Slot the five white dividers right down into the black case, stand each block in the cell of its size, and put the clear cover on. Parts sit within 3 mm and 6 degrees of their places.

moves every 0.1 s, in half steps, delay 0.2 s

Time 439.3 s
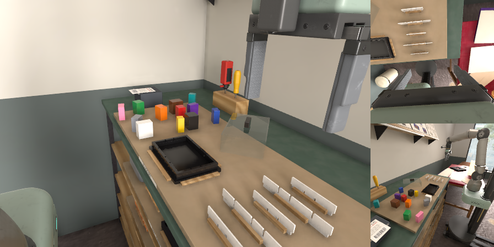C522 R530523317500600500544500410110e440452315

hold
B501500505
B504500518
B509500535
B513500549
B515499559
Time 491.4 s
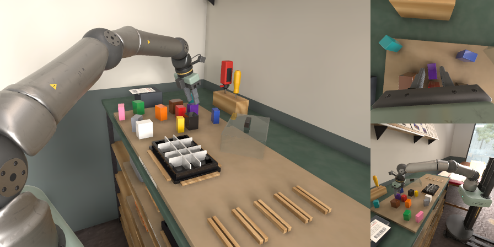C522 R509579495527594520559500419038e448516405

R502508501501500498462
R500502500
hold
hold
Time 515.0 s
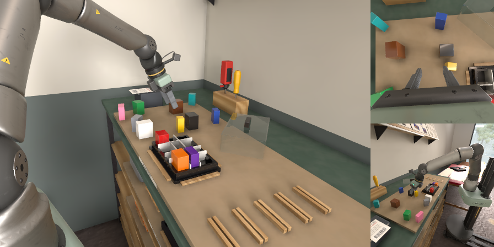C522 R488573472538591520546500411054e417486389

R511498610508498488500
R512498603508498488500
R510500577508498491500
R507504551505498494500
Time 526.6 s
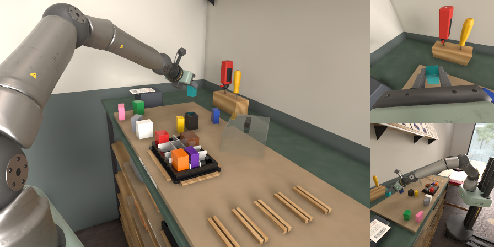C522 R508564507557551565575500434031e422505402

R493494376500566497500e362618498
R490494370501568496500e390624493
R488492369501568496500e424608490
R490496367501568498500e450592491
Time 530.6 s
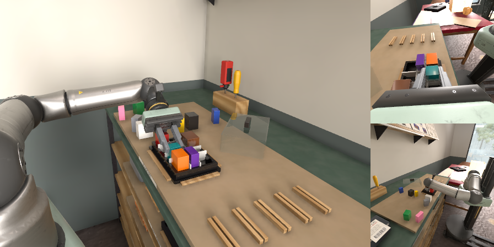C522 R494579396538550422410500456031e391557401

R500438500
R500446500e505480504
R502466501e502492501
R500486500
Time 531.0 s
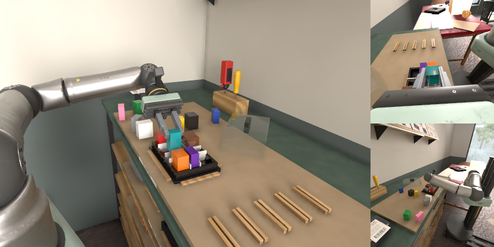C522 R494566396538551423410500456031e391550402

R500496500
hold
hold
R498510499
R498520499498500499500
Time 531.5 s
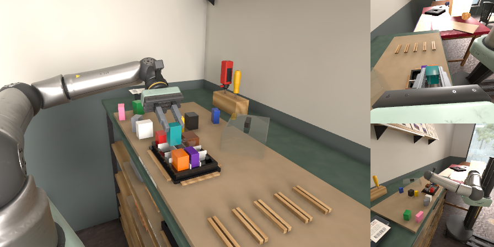C522 R494565396538551422410500456031e391549402

R498526499
R500530500
R500528500
R500526500
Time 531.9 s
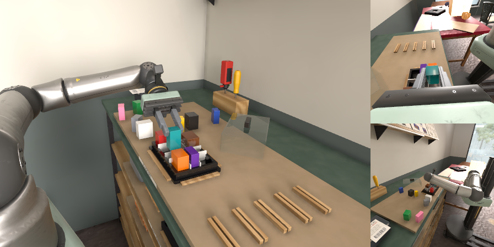C522 R493569396538550422410500457031e391553402

R502522501
R502520501
R502524501
R500528500
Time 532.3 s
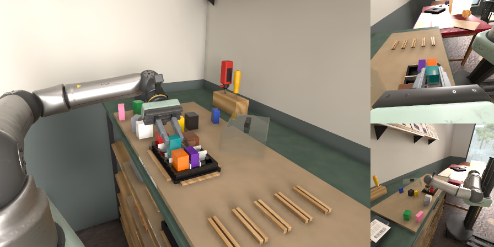C522 R494574396538550422410500456031e391554402

R500524500
R500516500
hold
hold
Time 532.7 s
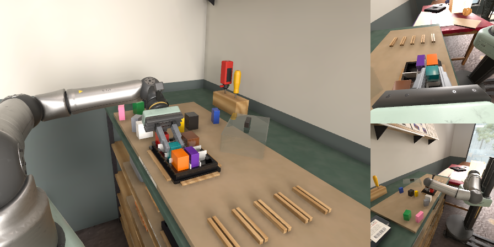C522 R494580396538550422410500456031e391557401

R500502500502500501510
R500502500502500501509e503508500
R498500499500500500500e503510500
Re500502500
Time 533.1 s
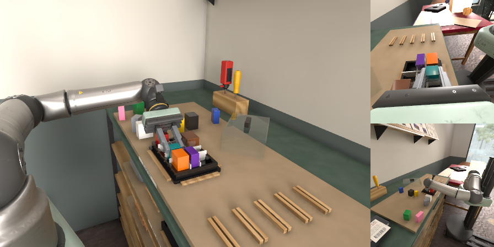C522 R494581396538550422410500456041e391557401

R500498500
R502488501
R500474503
R502454510502498507500
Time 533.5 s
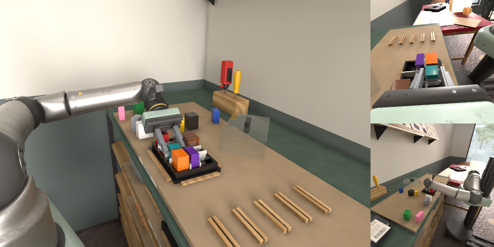C522 R494581396538550422410500456040e391558401

R505442522503492515518
R509458545508482531500
R514480567512474544500
R518498581514466554500e551410514
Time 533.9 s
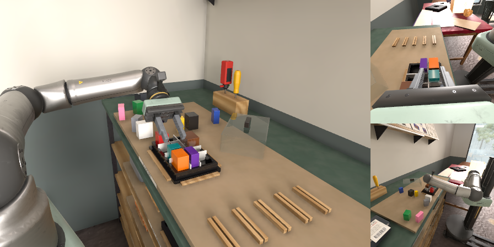C522 R494571398537553424411496454055e392550403

R518506589517458557500e559414511
R517508594520454554500e561414505
R519508595521450552500e567424502
R517508597524448549500e569434499
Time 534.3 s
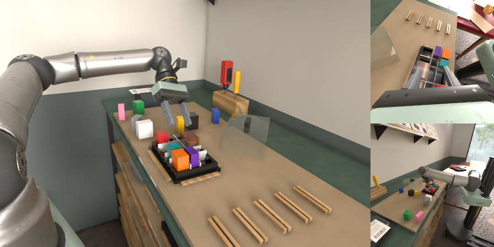C522 R498570418528576442438469428058e406525406

R517506597528446545500e571444497
R517506597529444540500
R517506597530442536500
R516504595532442530500
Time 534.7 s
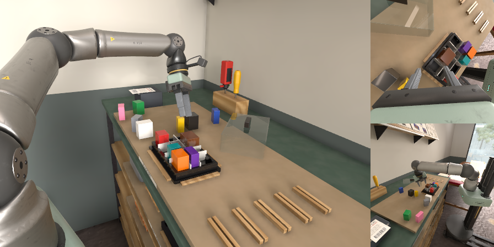C522 R502571437518591463478468408058e418515406

R514504588533444526500
R511512570526456519500
R509520547519470511500e534508503
R502526525510484506500
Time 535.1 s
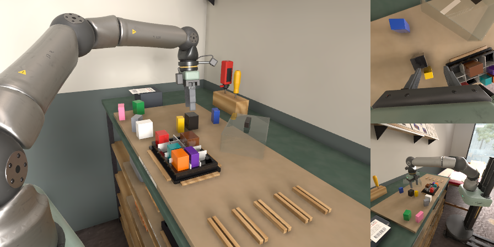C522 R505571457505599491526490404058e434508404

R501524508
R502516501502500501500
hold
hold
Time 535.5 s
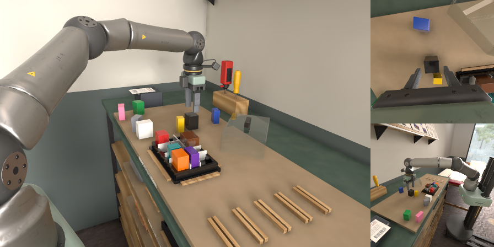C522 R507576464500600499539499408058e439510405

hold
R496516502
R496532502
R499536502
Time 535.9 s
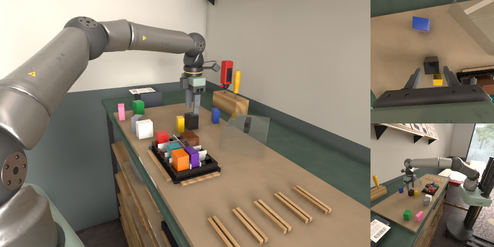C522 R507577464500600500539500408058e439510405

R500530500
R500520500
R500510500500500500460
R500504500500500500460
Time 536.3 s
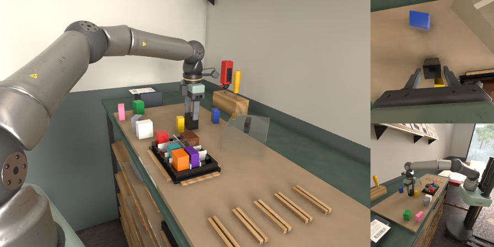C522 R506584464500600500539500408058e439513406

R500502500500500500460
R500502500500500500490
R500502500500500500490
R500502500500500500490
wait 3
R500490500
R501474498
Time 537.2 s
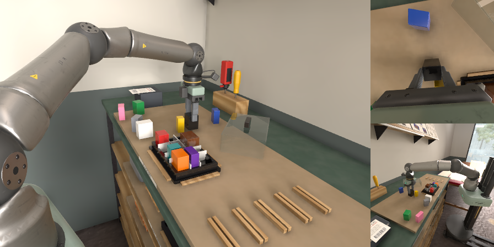C522 R506584464500600500539500408043e439513406

R500444497e498480493
R502422491e498470487
R503422469
R507436440
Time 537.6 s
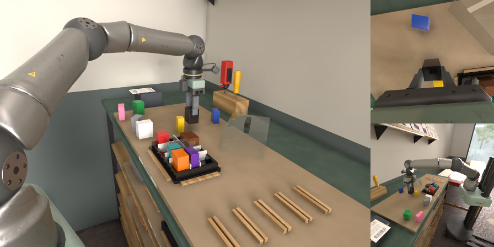C522 R506573464500600500539500408043e438508404

R510462411500498500500
R511486391e461448472
R512498379498498499500e465452470
R512500376e472452468
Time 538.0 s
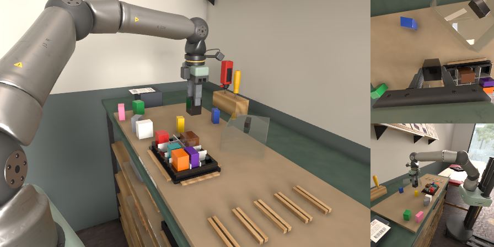C522 R508565448500600501540501409043e434498400

R513498374499498502500e483454467
R514498375499496502500
R515500378
R512500384e500464469
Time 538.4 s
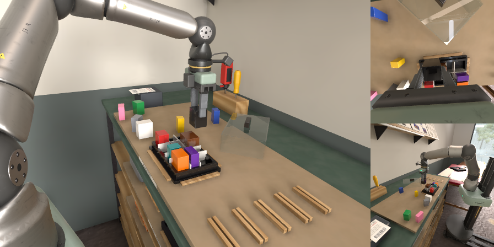C522 R511564417499600501542501409043e427485390

R510500408498498499500
R506500437
R506506466
R503512487
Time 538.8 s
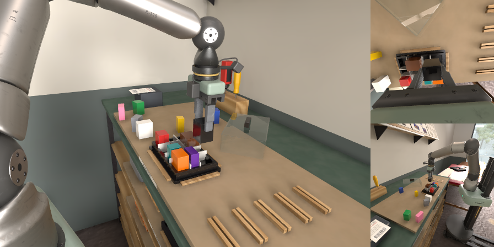C522 R513565397500600501544501410043e428478384

R501510498
hold
hold
hold
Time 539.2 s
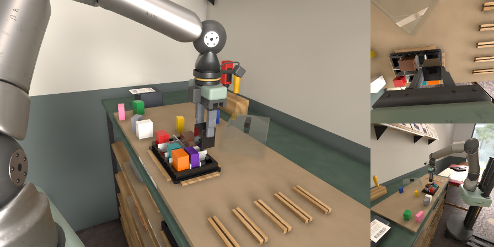C522 R513566395500600500544500410043e429478384

R500508500497500500500
R500518500
R500526500
R500528500
R500528500e502514513
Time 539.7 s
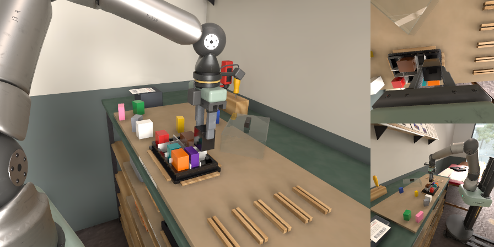C522 R513569395500600499543499410043e429479386

R500526500
R497522500
R497520500
R499524502
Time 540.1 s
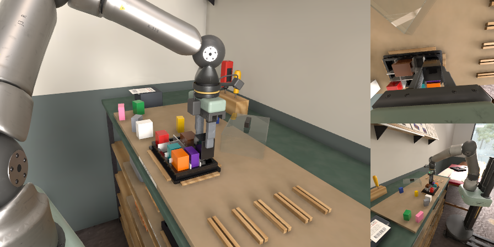C522 R513575395500600499543499410043e430482388

R500526500
R500522500
R500514500
R500506500
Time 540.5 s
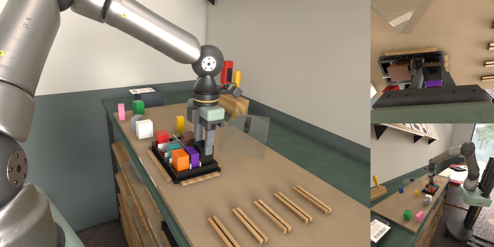C522 R513581395500600499544499410043e432484390

R500502500
hold
hold
R500500500500498500510
R500500500500498500509
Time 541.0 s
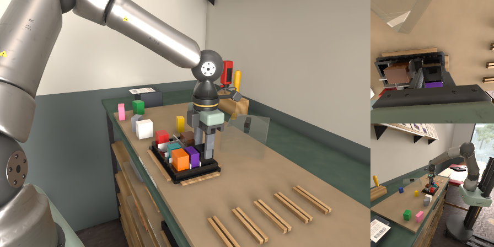C522 R513582395500600499543499410043e432484390

hold
hold
R500494500
R500480500
R499468502e487492494
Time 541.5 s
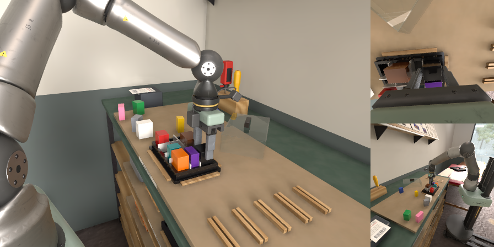C522 R513582395500600499544499410052e432484389

R499460502
R487466512
R470482529
R449496554500500500494e453506502
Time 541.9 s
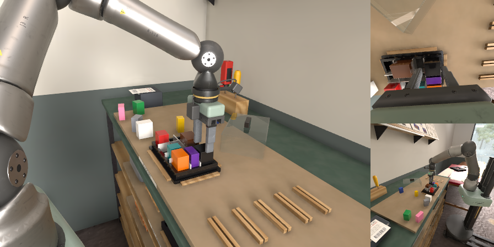C522 R513576396500600499544499410052e430482388

R430502572e439512503
R419502583e433512501
R414500585e436514498
R412500588e439518498
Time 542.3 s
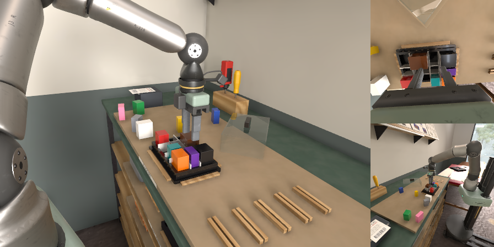C522 R500574409500600499544499410046e416483387

R413500589502498501500e446520499
R416500586e452520501
R417500584e457522500
R428502572e466522503
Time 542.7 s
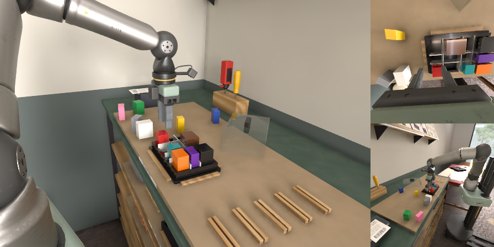C522 R480574429500600499545499411046e404488387

R446502554e477516502
R469506534e487510502
R487514515e495508503
R497514503e497506503
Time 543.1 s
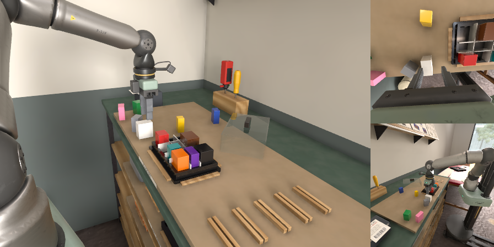C522 R466574443500600499545499411046e399492388

hold
hold
hold
R500516500501498498500
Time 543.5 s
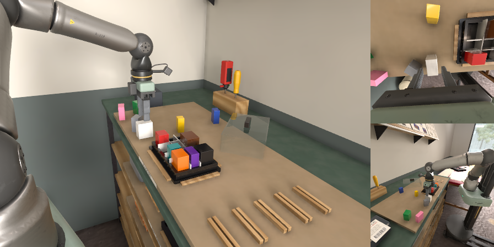C522 R465576444500600499545500411046e398493389

R497532500
R497536500
R501530498
R501520498
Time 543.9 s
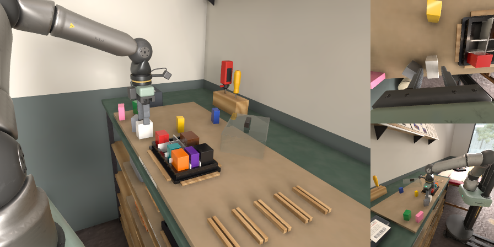C522 R465581444500600500546500411046e398494389

R500510500500500500460
R500502500500500500460
R500502500500500500465
hold
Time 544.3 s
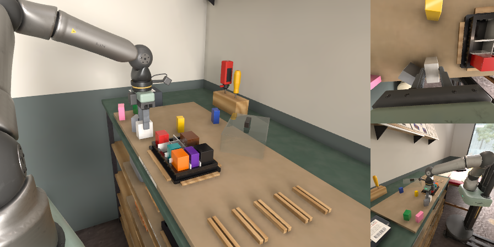C522 R465584444500600500546500411032e398495391

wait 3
R503490497500496500500
R508474491500488500500e502484491
R516446475502470501500e510462477
R525424458500450500500e518440460
R533422446500438500500e527430452
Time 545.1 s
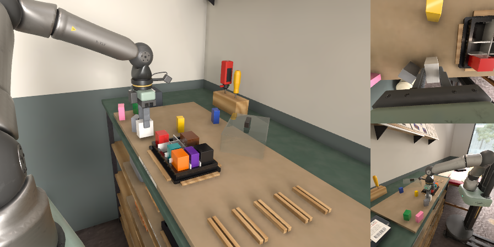C522 R466582443500600500549500413031e399494390

R537436442500428500500e533432452
R542462439498424499500
R540484437498424499500
R539496439499426502500
